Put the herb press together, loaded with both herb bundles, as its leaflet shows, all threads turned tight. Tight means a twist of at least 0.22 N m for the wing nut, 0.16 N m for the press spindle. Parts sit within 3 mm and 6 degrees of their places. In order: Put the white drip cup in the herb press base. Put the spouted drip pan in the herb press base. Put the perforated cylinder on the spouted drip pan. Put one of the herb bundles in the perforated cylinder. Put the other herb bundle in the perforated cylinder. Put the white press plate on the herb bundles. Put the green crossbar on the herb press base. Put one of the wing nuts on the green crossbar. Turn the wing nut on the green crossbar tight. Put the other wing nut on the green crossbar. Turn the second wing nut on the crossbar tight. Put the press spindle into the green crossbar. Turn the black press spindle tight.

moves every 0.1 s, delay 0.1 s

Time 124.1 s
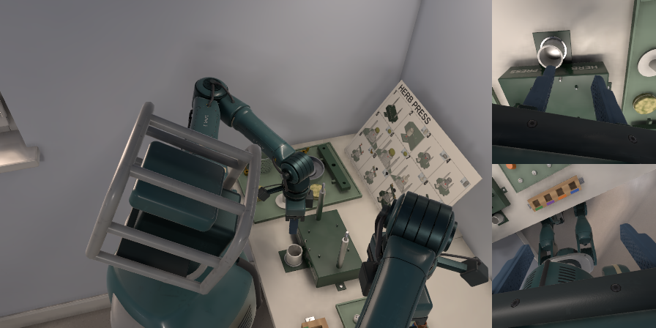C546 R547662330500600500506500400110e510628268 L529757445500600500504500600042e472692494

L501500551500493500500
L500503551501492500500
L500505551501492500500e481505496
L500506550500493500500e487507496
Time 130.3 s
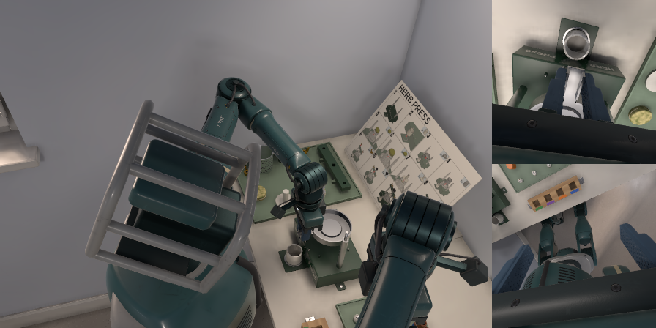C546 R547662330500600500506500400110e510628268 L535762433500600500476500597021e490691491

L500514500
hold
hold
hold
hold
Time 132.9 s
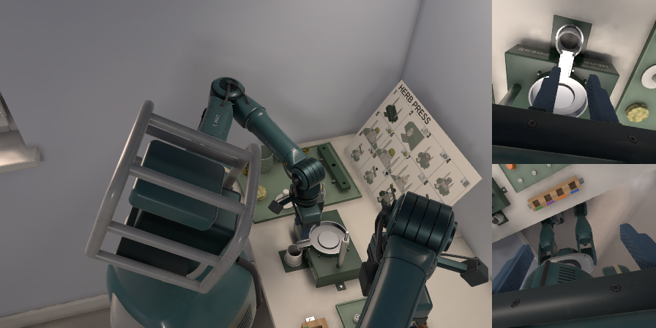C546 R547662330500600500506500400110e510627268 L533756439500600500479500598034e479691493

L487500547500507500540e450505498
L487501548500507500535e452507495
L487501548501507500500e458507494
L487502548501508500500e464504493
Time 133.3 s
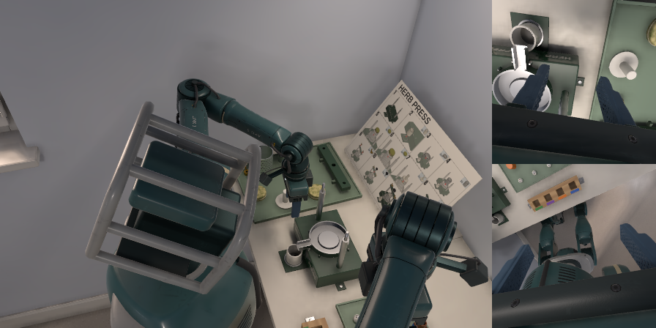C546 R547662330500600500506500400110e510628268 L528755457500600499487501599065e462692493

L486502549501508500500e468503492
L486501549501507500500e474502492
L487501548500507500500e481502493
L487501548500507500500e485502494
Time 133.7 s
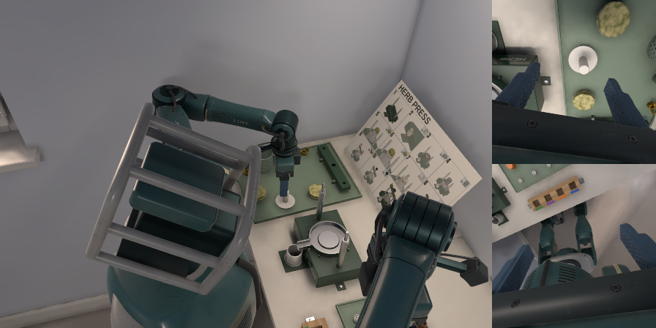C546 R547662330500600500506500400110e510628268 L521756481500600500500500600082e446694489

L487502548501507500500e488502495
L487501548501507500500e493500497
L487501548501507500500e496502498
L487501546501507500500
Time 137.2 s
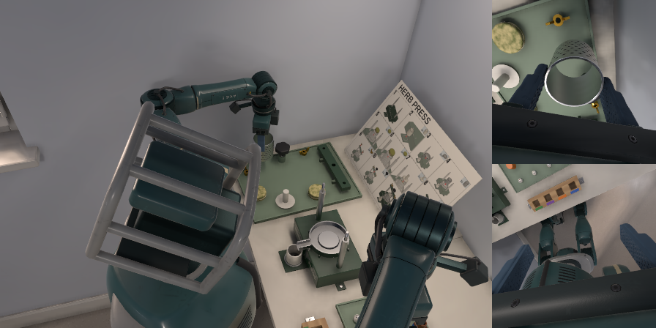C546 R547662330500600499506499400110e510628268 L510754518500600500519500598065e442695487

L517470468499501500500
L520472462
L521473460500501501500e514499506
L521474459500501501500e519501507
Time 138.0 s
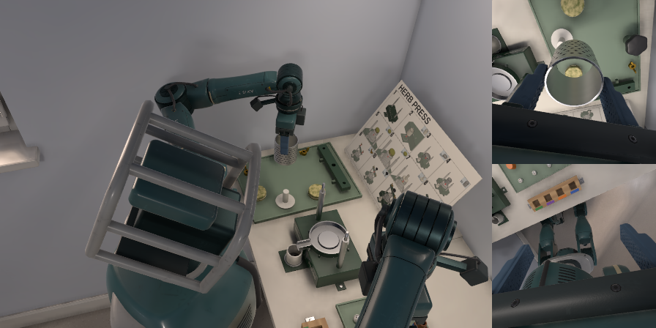C546 R547662330500600499506499400110e510627268 L528728485500600500523500597065e458692492

L522475459499502500500
L523479458
L523484456500501500500
L524490455500502500500
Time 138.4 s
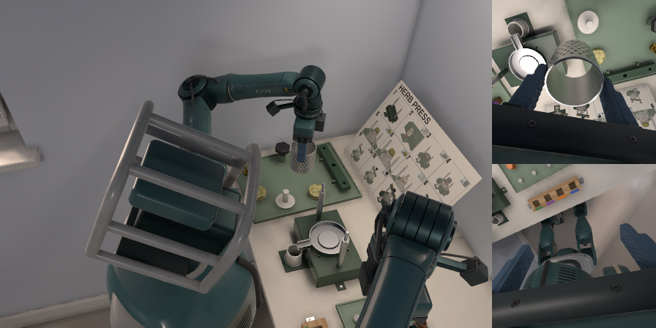C546 R547662330500600499506499400110e510627268 L538718467500600500524500597065e475688493

L524497455
L523510457499501500500
L521522462
L515535473500501500500e520500495
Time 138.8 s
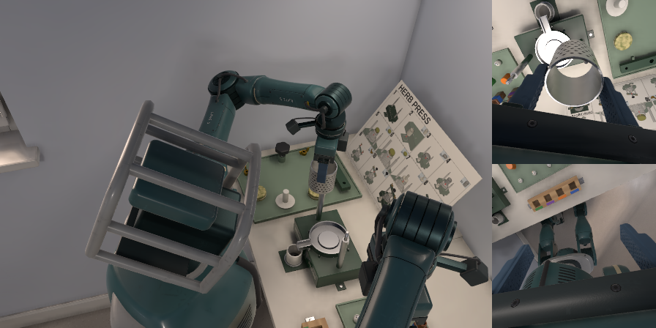C546 R547662330500600499506499400110e510627268 L548719447500600500526500596065e493685491

L510546482e512506497
L507549488e508511498
L505547491e506512499
L504538494e504508499
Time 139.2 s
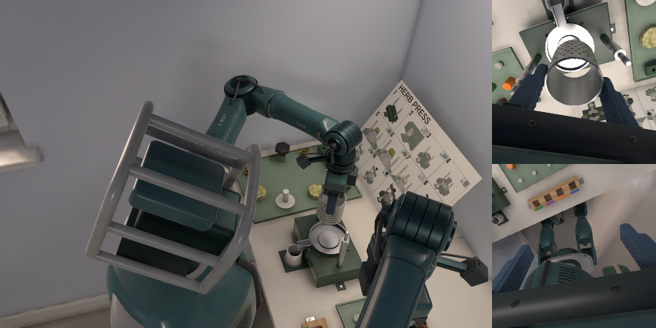C546 R547662330500600500506500400110e510628268 L552736440500600501527500596065e497688490

L503527496
L502513498
hold
hold
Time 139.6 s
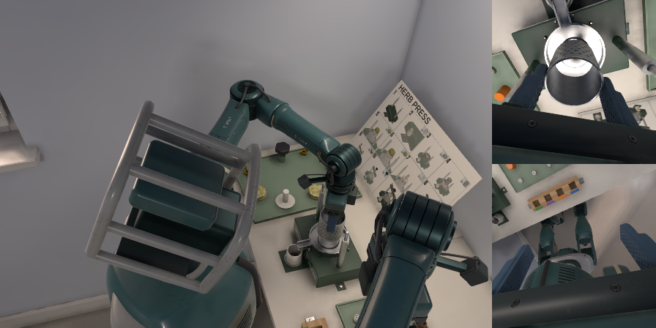C546 R547662330500600499506500400110e510628268 L553748438500600500527500596065e499691489

hold
hold
hold
L499500501
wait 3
L501509500
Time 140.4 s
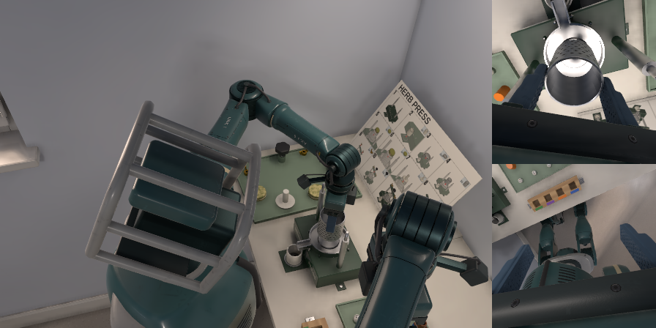C546 R547662330500600500506500400110e510628268 L553748438500600500527500596065e499691489

L501518500
L500520500
L500516500
L500513499
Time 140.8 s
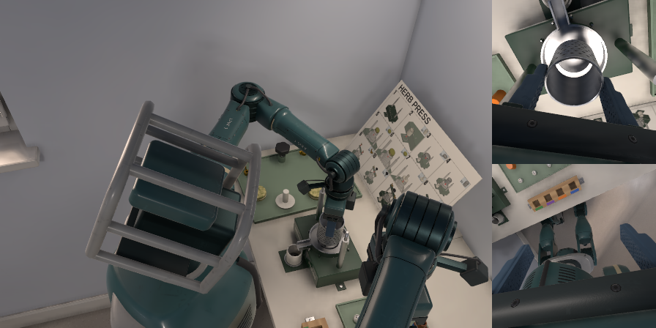C546 R547662330500600500506500400110e510628268 L553754438500600501527500596065e499692489

L500510500
L500505500
hold
L500500500
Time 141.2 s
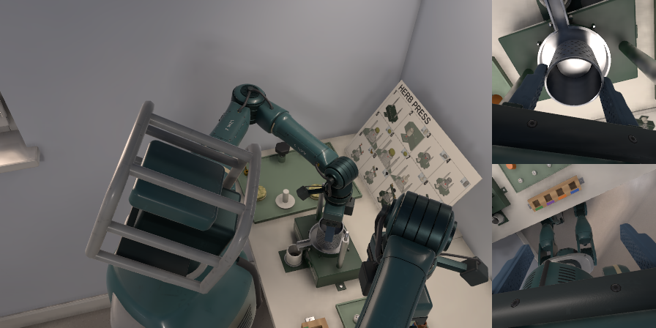C546 R547662330500600500506500400110e510628268 L553759438500600501527499596065e499693489

hold
L500501500499501500513
hold
L500500500500500500500
hold
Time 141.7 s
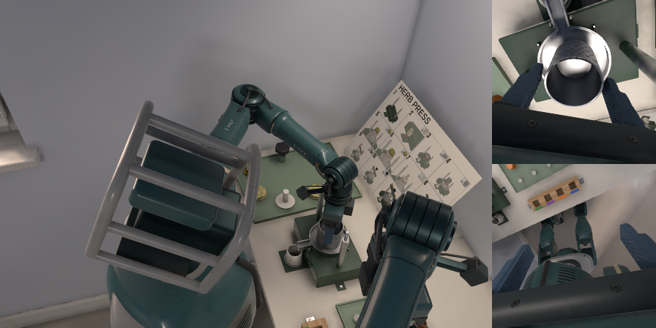C546 R547662330500600500506500400110e510628268 L553759438500600500528500596078e499694489

L500498500
L500488500
L500477501
L498468501
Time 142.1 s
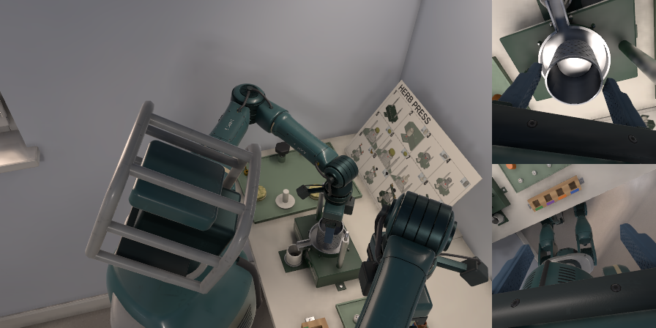C546 R547662330500600500506500400110e510628268 L553755438500600500528500596078e499692489

L497463502500500500494
L495458505
L493456508
L486464514500501501500
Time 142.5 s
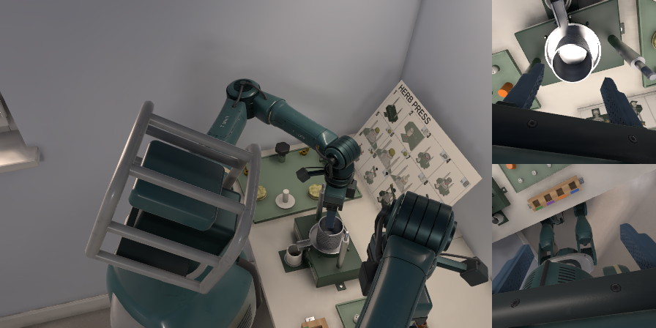C546 R547662330500600500506500400110e510628268 L552741439501600500528500596072e497689490

L480476521
L473492529501501500500
L468505534501502500500
L468517534500502500500
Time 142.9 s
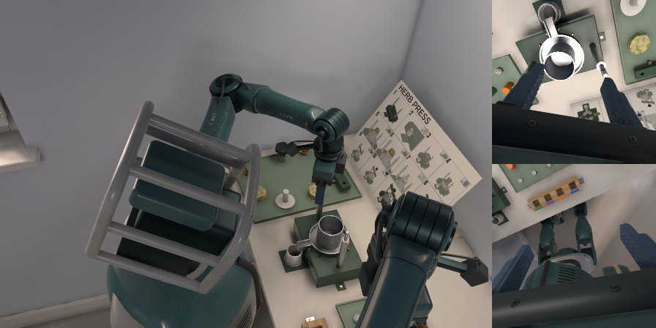C546 R547662330500600500506500400110e510628268 L544730448500600500529500596072e485688493

L470525531500502500500
L472530530e452506497
Re500501501 L472531530500501500500e455506493
L472531530500501500500e458503489
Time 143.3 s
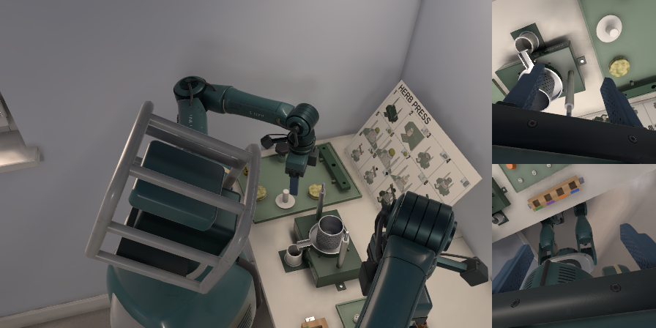C546 R547662330500600500506500400110e510628268 L530740463500600500532500595072e462691493

L473530529500502500500e461500488
L472531529e465499487
L472531529500501500500e469498488
L473530529501501500500e474498488
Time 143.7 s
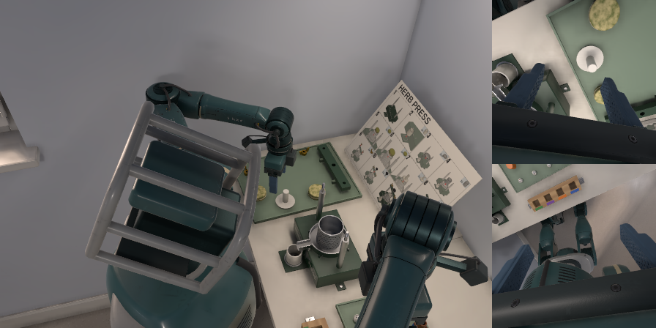C546 R547662330500600500506500400110e510628268 L518753476500600500534500594072e444691488

L475528527501501500500e479498490
L480522522500501500500e486498493
L486515515500501500500e491499496
L493508508
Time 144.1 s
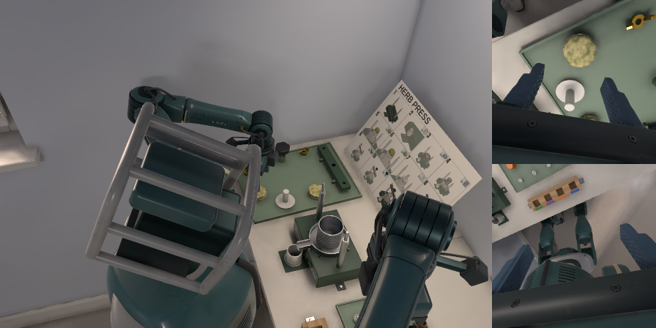C546 R547662330500600500506500400110e510628268 L507765487500600500536500593072e435690484

hold
hold
hold
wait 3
L501500499
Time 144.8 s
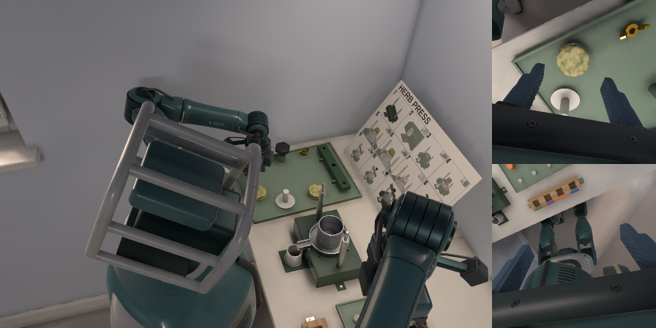C546 R547662330500600500506500400110e510628268 L505767489500600500536500593072e434690483

hold
L500500500
hold
L500502500
L500510500
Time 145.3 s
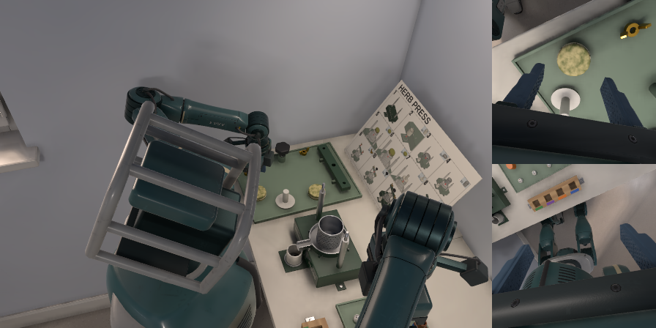C546 R547662330500600500506500400110e510628268 L505768489500600500536500593072e434690483

L500519500
L500525500
L500526500
L500522500e508503505
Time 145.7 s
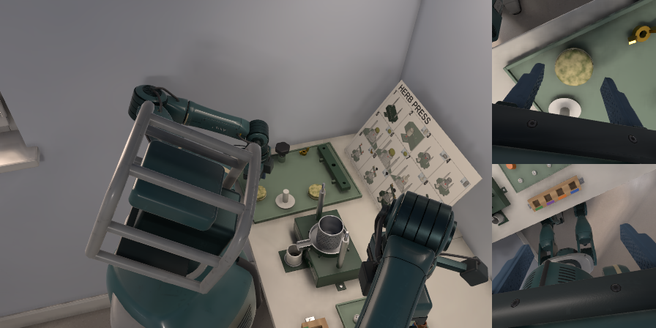C546 R547662330500600500506500400110e510628268 L505776489500600500536500593072e437690485

L501516500e506503504
L501508500e503502502
Le500500501
hold
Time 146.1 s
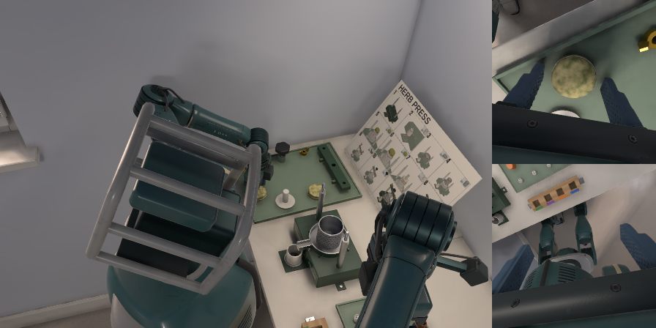C546 R547662330500600500506500400110e510628268 L505782489500600500536500593072e440691486

L500500500500500500474
hold
hold
hold
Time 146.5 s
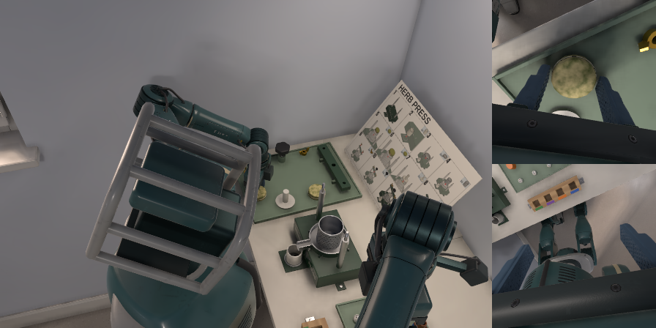C546 R547662330500600500506500400110e510628268 L505782489500600500536500593054e440691486

hold
hold
L500500500500500500492
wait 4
L501489499
L502478497
L506470492
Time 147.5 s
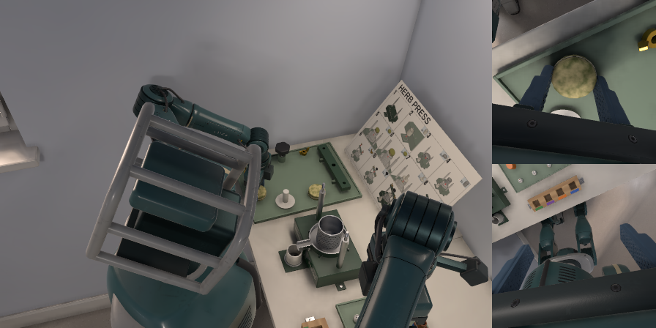C546 R547662331500600499506499400110e510628268 L506780489500600500536500593052e439691486

L513466486500501500500e499501500
L519464480e505505503
L522464476500501500500
L523465475
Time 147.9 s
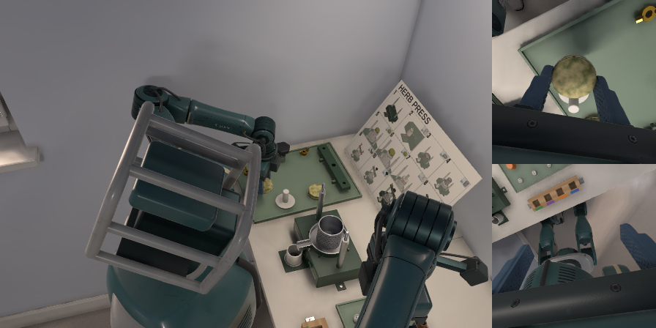C546 R547662330500600499506499400110e510628268 L512764481501600500537499593052e440691486

L524465475499501501500
L524464475499502501500
L523464475
L523464475500501500500
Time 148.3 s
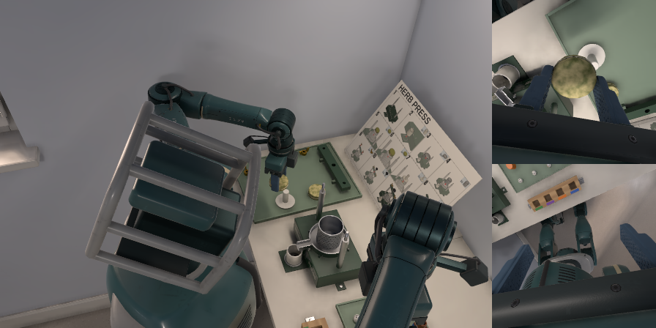C546 R547662330500600499506499400110e510628268 L523748470500600500539500592052e452691491

L524465474500501500500
L524465474500502500500
L525467474
L528475471500501500500
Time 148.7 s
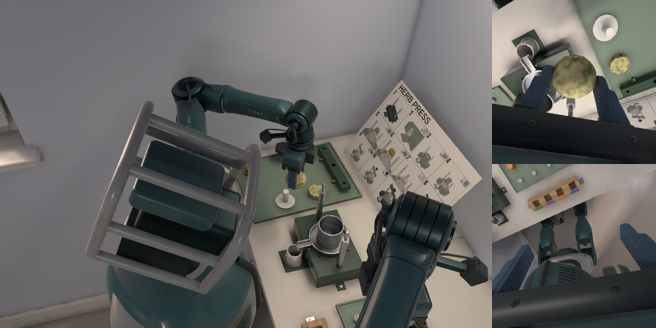C546 R547662330500600499506499400110e510628268 L532734460500600500540500591052e466690493

L531487468500502500500
L531502468e545494495
L527516471499501500500e537494493
L521528478e527501494
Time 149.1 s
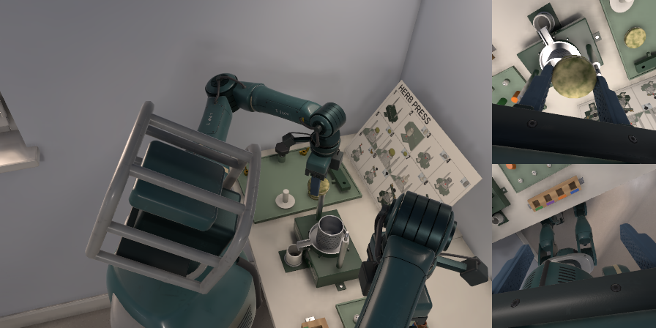C546 R547662330500600499506499400110e510628268 L546729445499600501543500590052e491687491

L516535484e519505495
L512532489500501499500e513506497
L508523492
L504512496
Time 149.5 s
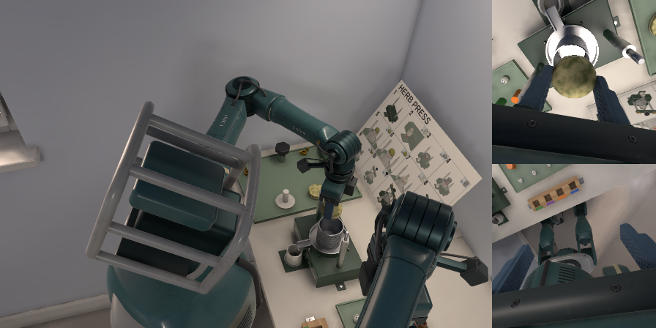C546 R547662330500600499506499400110e510628268 L553742439500600500544500590052e499689489

hold
hold
L499500500
L499502500
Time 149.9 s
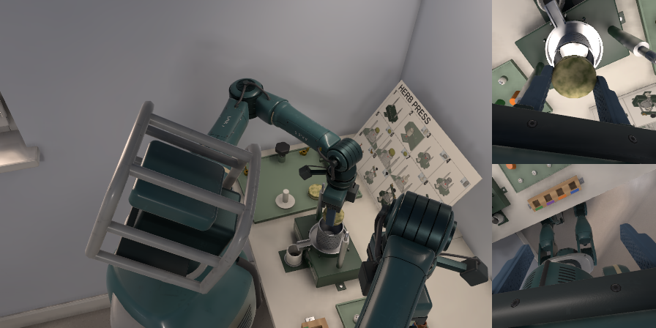C546 R547662330500600499506500400110e510628268 L554744438500600500544500590052e499689489

L500509500
L501517500
L501518499
L500515500
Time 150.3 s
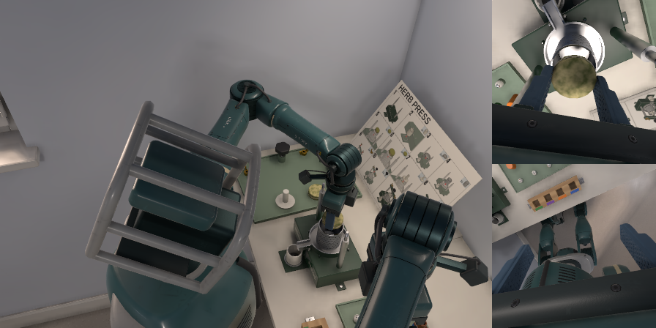C546 R547662330500600500506500400110e510628268 L554749438500600500544500590052e499690489

L500512500
L500510500
hold
L500501500
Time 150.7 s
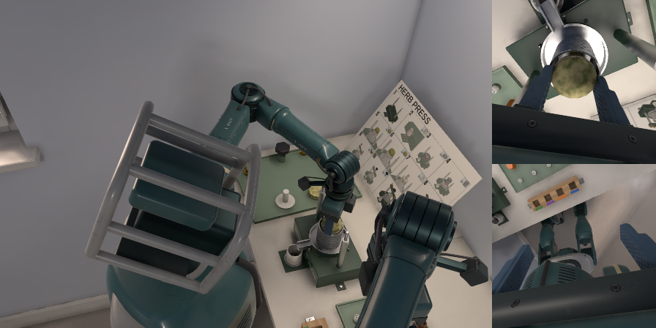C546 R547662330500600500506500400110e510628268 L554754438500600500544500590052e499692489

L500500500
hold
L500500500500500500511
hold
hold
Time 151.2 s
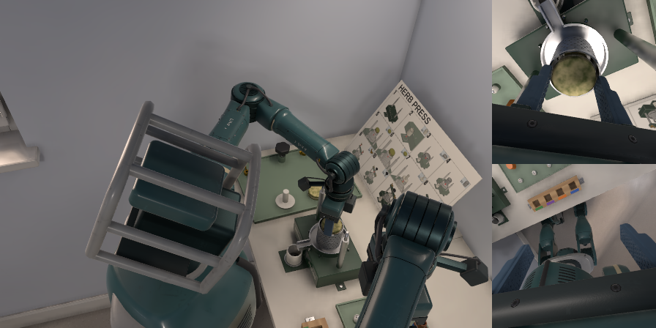C546 R547662330500600500506500400110e510628268 L554754438500600500544500590059e499692489

hold
L500498500
L500489501
L499478504500500500510
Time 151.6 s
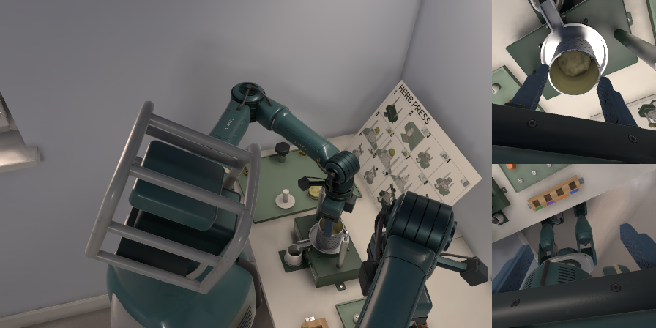C546 R547662330500600500506500400110e510628268 L554753438500600500544500590063e499692489

L499467511
L499461519500501500500
L499460528500502500500
L499465535500502500500
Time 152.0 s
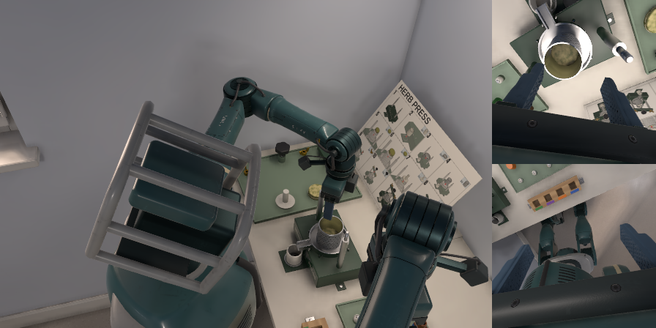C546 R547662330500600500506500400110e510628268 L553738444501600500545500589073e495689490

L499476542500502500500
L499489547500502501500
L498503548500502501500
L499515546500503500500
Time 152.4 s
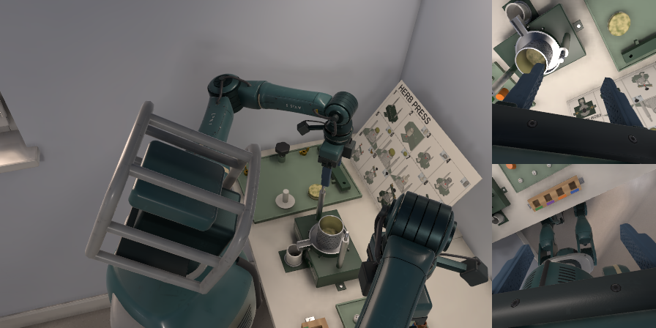C546 R547662330500600500506500400110e510628268 L553730466500600499548501588073e484688493

L500528539
L500539531501501500500
L500545525501501500500
L500546521
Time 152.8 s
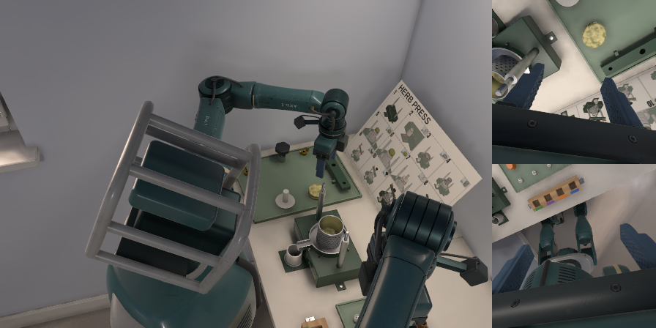C546 R547662330500600500506500400110e510628268 L552744479499600500550501587073e480690493

L500545519500501499500
L500543518
L500534515
L500523510501501500500
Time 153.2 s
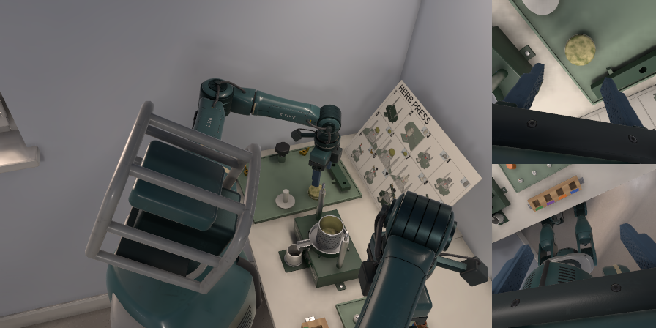C546 R547662330500600500506500400110e510628268 L552763488500600500551501586073e479692493

L500511505
L500503501
hold
hold
L498510501
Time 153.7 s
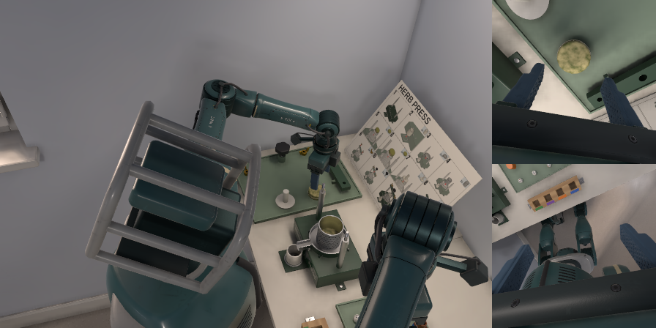C546 R547662330500600500506500400110e510628268 L552767490500600500552500585073e480693493

L497520501
L498526501
L500527500
L500523500e507502500
